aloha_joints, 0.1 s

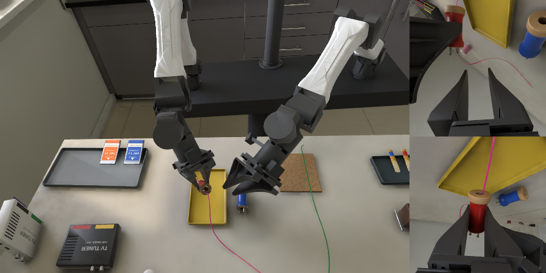R joints 0 20 113 12 68 -23, 495 -253 69, 54 38 -75, -52 85 5, 22. L joints 41 53 69 -1 82 53, 522 -179 97, 55 -66 -50, 14 67 -73, 30. Camera 870 -182 671, -67 -8 -74, -1 100 -10
[0.717, 0.928, 1.196, -0.019, 1.435, 0.922, 0.40, -0.003, 0.346, 1.968, 0.211, 1.180, -0.410, 0.30]

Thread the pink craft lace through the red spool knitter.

[0.690, 0.735, 1.390, -0.082, 1.415, 0.915, 0.40, 0.027, 0.405, 1.855, 0.322, 1.238, -0.381, 0.16]
